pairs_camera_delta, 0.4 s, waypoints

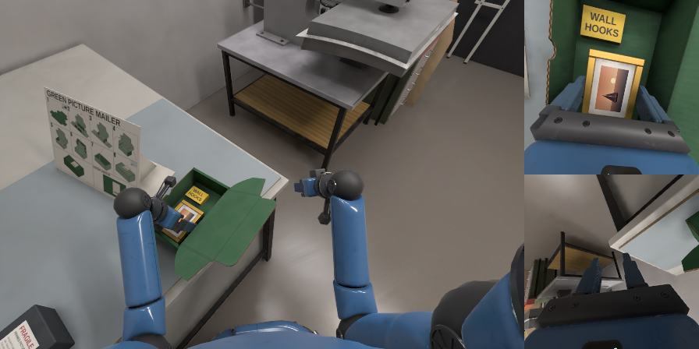R 134 37 784, -26 5 97, -96 12 -26, 40. L -256 141 781, 19 33 93, 84 44 -32, 89. Base. Camera 763, 0 -59 -80

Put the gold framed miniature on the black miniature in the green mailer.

R: position x=+0 y=+0 z=+0 | L: position x=+0 y=+3 z=+3 grip=+3 | base forward=+0 left=+0 turn_left=+0.0
